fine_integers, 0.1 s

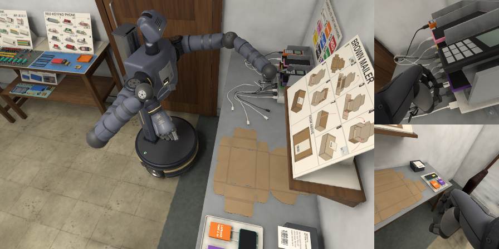R 419 -399 1040, 24 24 -94, 71 -70 0, 13, tips 17 28 106, 17 67 108, 6 43 74, -10 40 66, -22 39 60. L 686 286 861, 28 11 -96, 38 -93 1, 0, tips 17 -37 105, 19 -55 107, 6 -45 62, -10 -42 56, -22 -42 51. Base. Camera 768 -862 1804, -34 54 -77, 88 46 -6
41885,-39906,104016,-27406,-11429,-4779,1265,1713,2751,10614,1734,6687,10796,641,4344,7391,-1030,3994,6607,-2167,3864,5995,68640,28566,86102,-29999,-5856,-4536,0,1727,-3712,10497,1874,-5520,10743,634,-4535,6243,-1040,-4247,5629,-2185,-4161,5134,0,0,0

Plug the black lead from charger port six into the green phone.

41892,-39909,104021,-27406,-11430,-4777,1296,1723,2696,10583,1732,6761,10722,641,4348,7405,-1035,3991,6597,-2141,3860,6001,69043,28655,86088,-29992,-5852,-4545,0,1971,-5336,9532,2258,-3798,9570,636,-4455,6298,-1014,-4235,5630,-2117,-4072,5213,10,0,-5
